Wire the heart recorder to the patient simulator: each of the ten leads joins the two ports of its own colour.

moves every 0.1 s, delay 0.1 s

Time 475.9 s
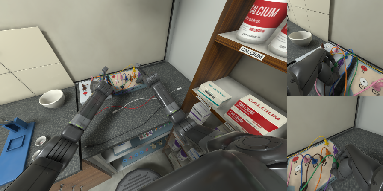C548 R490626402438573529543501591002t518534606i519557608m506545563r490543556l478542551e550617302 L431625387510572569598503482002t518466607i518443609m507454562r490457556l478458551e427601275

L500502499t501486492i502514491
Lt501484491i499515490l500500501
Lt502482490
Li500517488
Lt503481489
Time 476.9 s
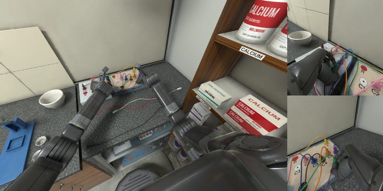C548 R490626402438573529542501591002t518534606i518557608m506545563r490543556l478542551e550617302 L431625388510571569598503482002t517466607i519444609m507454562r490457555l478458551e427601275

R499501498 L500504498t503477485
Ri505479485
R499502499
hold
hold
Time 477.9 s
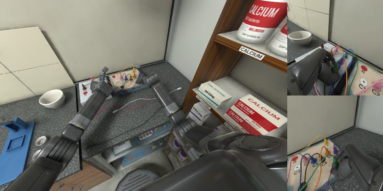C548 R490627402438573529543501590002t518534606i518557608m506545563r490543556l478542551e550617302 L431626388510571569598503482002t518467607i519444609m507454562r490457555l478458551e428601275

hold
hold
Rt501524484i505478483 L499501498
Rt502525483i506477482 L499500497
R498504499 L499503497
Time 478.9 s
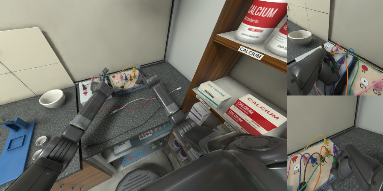C548 R490628402438573529543500591002t519534606i519558608m506545563r490543556l478542551e550618302 L431627388510571570598504482002t518466608i519444609m507454562r490457555l478458551e428602275

R498507499
hold
L500510499
hold
hold
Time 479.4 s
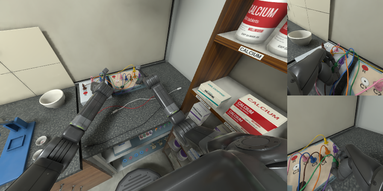C548 R490628402438573529543500590002t519534606i519558608m506545563r490543556l478542551e550618302 L431627388510571570598504482002t519466608i519444609m507454562r490457555l478458551e428602275

hold
R499502499 L500503498
R499499500500500500500t500519488i503481487 L500498498500500500500t502473481
R499498500t500507497i501493497 L500497499501500500500t501479487i504518487m500501503r500501502l501501501
Rt500499500i500501500 Lt499492495i501504495m500501506r500501504l501502505
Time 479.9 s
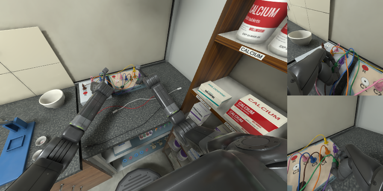C548 R490628401438573529543500591002t519534607i519557608m506545563r490543556l478542551e550618301 L431627387510571570598504482002t519466608i519444609m507455562r490457555l478458551e428602274

Lt498502498i499493498m500502509r500502508
Rt500498500i499503500 L500498498t498504499i499492499m500501506r500501505
Rt500497500i499503500 Lt499506500i499492500
Rt500495500i499506500m500499502r500499501l500499501 Lt499504500i499494500m500500502r500500502l500500502
Rt499495500m500499506r500499504l500498504 Lt500501500m500500503
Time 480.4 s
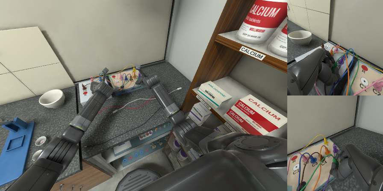C548 R490628402438573529543500590006t519531607i518560608m506545563r490543556l478542551e550618301 L431626387510571570598504482009t518470606i518436607m507457571r490459562l478460556e428602274

Rt499499500m500498507l500499503 Li500498500r500500502
Rm500499507r500499507l501499505 Li500499501r500500502l500500502
R499497498m500500506r500499505l501499504 L499498499i500500501
R498493498r500499505l501499504 L499493500498500498500
R498487499500500499500r500500502 L500487501496500496500i500501500r500501501l501501501
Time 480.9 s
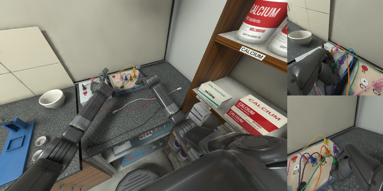C548 R490628401438573529543500590010t518529607i518565608m506543573r490541564l479539557e550618301 L431626387510571570598504482010t518471606i517434608m507457574r490459565l478460559e428602273

R497483500i500499499r500500502 L501484501i500501500
R497484500l500500501 L502485500i500502500
R498490499 L501491499e497495503
hold
hold
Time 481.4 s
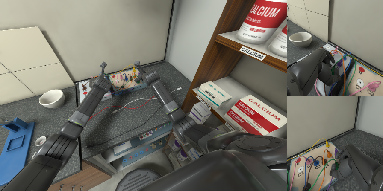C548 R489622402438573529543500590009t518529607i518564608m506543574r490540566l479539560e549616303 L432621388512573567598500482009t518471606i517435608m507457574r490460566l479461560e427599276

hold
R500499498 L499498499
R500500497t499503500i500497500 Lt500498500i500503500
Rt499505500i500495500 Lt500496500i501505500
Rt500505500 Lt500496500i501505500
Ri500495500 Lt500497500i501505500
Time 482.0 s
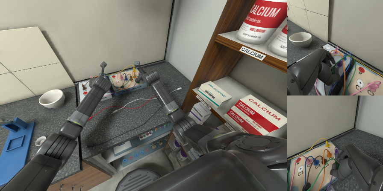C548 R489622401438573529543500590004t517533607i518561608m506543574r490541566l479539560e549617303 L432621388512573567598500482005t518468607i518439608m507457574r490460566l479461560e427599276

Ri500495500 Lt500498500i500505500
Rt500501500i501495500 Lt500498500i500505500
Rt500502500i501495500 Lt500498500i501505500
Rt500503500i501495500 Lt500497500i501505500
Rt500503499i501495499 Lt500497500i501505499
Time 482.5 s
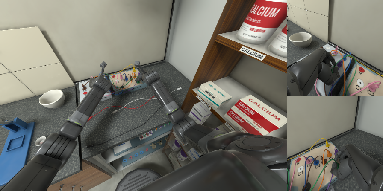C548 R489622401438573529543500590000t518536607i519554608m506543574r490541566l479539560e549617303 L432621388512573567598500482000t518465607i519446608m507457574r490460566l479461560e427599276

Rt500503500i501495499 Lt500496500i500505499
Rt500504499i501495498 Lt500496499i501505498
Ri500499499 Lt500495500i500502499
Rt499505499 Lt501491494i502509493m500500499r500500499l500500499
Rt500505497i500495497 Lt502482488i503517486m500500497r500500497l500500497
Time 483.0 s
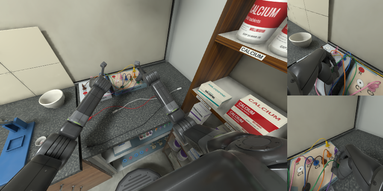C548 R489622401438573529543500590000t518538607i520553609m506543574r490541566l479539560e549617303 L432620388512573567598500482000t518462608i519448609m507457574r490460566l479461560e427599276

Rt502513491i503486490m500500498r500500497l500501498 Lt504476481i506524479l501500497
Rt504521484i505478483m500500497l501500497 Li506523481m500500497r500500497
Rt504523482i506477481m500500497r500500497l501500497 Lt503478484m500500497r500500497l501499497
Rm500500497r500500497l501501497 Lt503478485m500500497
R500498499t503521485i505480484m500500497r500500497l501501498 Lm500500497r500500497
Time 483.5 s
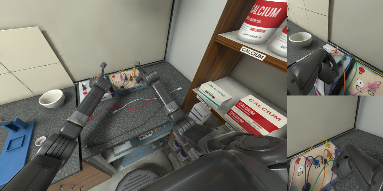C548 R489622401438573529543500590000t518541606i519550607m506543571r490540563l479539557e549617302 L432621388512573567598500482000t519459605i520451607m507457569r490460562l479460555e427599276

Rt503518488i504483487m500500497r500500497l500500498 L499499498m500500497r500500497l500500498
R500500499t502514492i503487491m500500497r500500497l500500498 Lt503478484m500500497l500500498
Rt501511494i502489493m500500497l500500498 L499501499m500500497r500499497l500500498
R500502499m500500497r500501497l500501498 L500502499l500499498
R499504499t502513492i503488491m500500497l500501498 L500504500m500499498
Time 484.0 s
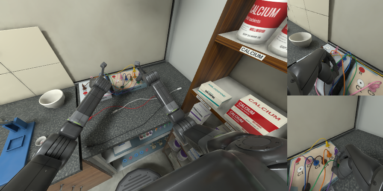C548 R490622402438573529543500591000t518540606i520550608m507544566r490540559l479540553e549617303 L431621388512573568598500482000t519459605i519450607m507456565r491460558l479460552e427599276

R499506500t502515490i503486489 L500507499r499499499
R500508500t502517489i503484488m500501498r499501498l500501499 L499509499l500499499
R500510500t503519487i504482486l500501499 L498512499r499498499
R500511499t503521485i505480484m500501499r499501499 L498513500
R500512499t504523483i505479482r500501499 L500513500
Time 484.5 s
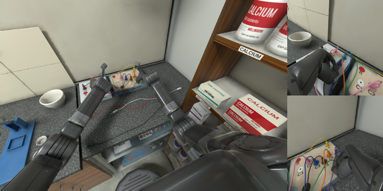C548 R489623403438572530542499591000t518540605i520550607m507544563r490542556l478542551e549617304 L431622389512572568598500482000t519459604i519450607m507455563r490458556l478458551e427599277

L500513500t503478485
R500512500i505479483r500501500 L499513500
hold
hold
hold
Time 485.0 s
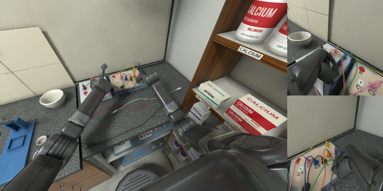C548 R489623403438572530542499591000t518541605i520550606m507545563r490543556l478542551e549617304 L431623389512572568598500482000t519459604i520450607m507455563r490457556l478458551e428599277

hold
R500507500
R500503501 L499510499
R499504501
R499507500
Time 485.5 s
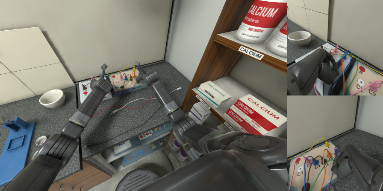C548 R489623403438573529543500591000t518541605i520550607m507545563r490543556l478542551e549617304 L431623389512572568598500482000t519459604i520450607m507455563r490457556l478458551e428599277

R500509500
R500510501
R500511500
R501512499
R500513499499500499500
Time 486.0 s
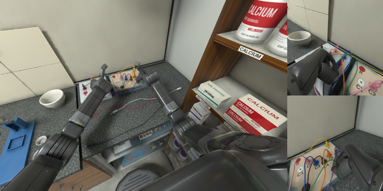C548 R489623403438572530542499591000t518541605i520550607m507545562r490543556l478542551e549617304 L431623389512572568598500482000t519459604i520450607m507455563r490457556l478458551e428599277

R499513499
hold
R499512500
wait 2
R499505500500500499500 L499503498
R499500499500500500500t503523484 L500498498500500500500
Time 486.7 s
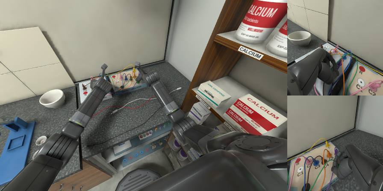C548 R489623403438572530542499591000t518541605i520550606m507545562r490543556l478542551e549617304 L431623389512572568598500482000t519459604i519450607m507455563r490457556l478458551e428599277

R499498499t502516489i503487489m500500502r500499502l500499501 L500498499501500500500t501485491i503514489m500500502r500501502l500501501
Rt500502498i500502498m500499507r500499504l501499503 Lt500499499i500498497m499500504r500501503l501502505
R499499499501500500500t499490502i498513501m500500507r500497507l501498507 L500499498t499510502i498487501m499500507r500502508l501502508
Rt500487502i498515501m500499509r500498508l500498505 Lt500513503i498485501m500501505r500501505
Rt500486503i498513501l500499502 Lt500514503i498486501m500500503
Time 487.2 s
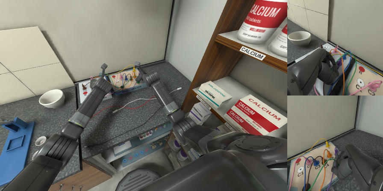C548 R489622402437572530542499591000t517537606i519557607m507544569r490540561l479540556e549617302 L432623388512572569598500482000t518463605i519443607m506456568r490459562l479461557e428600276

Rt500493500i499505500r500500502l500500502 Lt499506500i499494500m500500502r500500502l500500502
Rt500499499r500500501 Lt500501499i500499500m500500505
R500498498t500502499i500499500 L499497498t500498499i500502500r500500502
R500494498l501500501 L499487496499501500500m500500503r500500502
R500490498 L499477494498503501500t500499500
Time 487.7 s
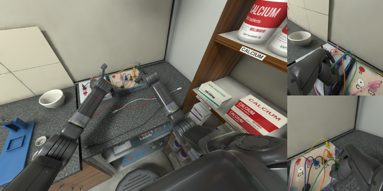C548 R489622402437572530542499591011t518528606i517565607m507543574r490540566l478540558e549617302 L432622388512572568598500482011t518471606i517435608m506456574r490459565l478461560e427600275

R499483499l500500501e501495507 L498472492495508502500
R498479498e501493509 L498475491491512502500
R498473498 L498478492489516501500
R498472498 L498482492489517501500
R499474499 L497486492490518500500
